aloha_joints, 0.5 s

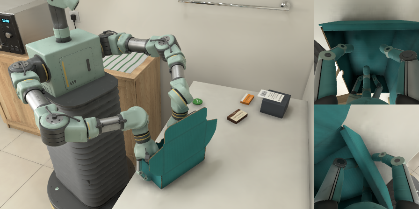R joints 84 17 -95 86 -147 96 21, 614 -63 17, 37 -8 -92, -86 -40 -31, 11, tips 0 -10 143, 19 11 144, -6 5 144. L joints 102 12 -119 64 -90 84 42, 613 88 61, 0 -3 -100, 93 37 -1, 68, tips 0 42 147, 36 -21 147, -36 -21 147. Torso joints 251. Base. Camera 1146 -580 848, -57 60 -56, 73 68 -3
[1.776, 0.206, -2.080, 1.111, -1.570, 1.464, 0.738, 0.48, 0.000, 0.042, 0.147, 0.036, -0.021, 0.147, -0.036, -0.021, 0.147, 1.466, 0.289, -1.659, 1.495, -2.567, 1.675, 0.371, 0.07, 0.000, -0.010, 0.143, 0.019, 0.011, 0.144, -0.006, 0.005, 0.144, 0.251, 0.000, 0.000, 0.000]

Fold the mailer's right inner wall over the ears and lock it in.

[1.937, 0.497, -2.110, 1.458, -1.606, 1.475, 1.086, 0.50, 0.000, 0.044, 0.147, 0.037, -0.022, 0.147, -0.038, -0.022, 0.147, 1.540, 0.298, -1.635, 1.503, -2.491, 1.729, 0.319, 0.49, 0.000, -0.036, 0.146, 0.036, 0.021, 0.146, -0.045, 0.026, 0.145, 0.251, 0.000, 0.000, 0.000]
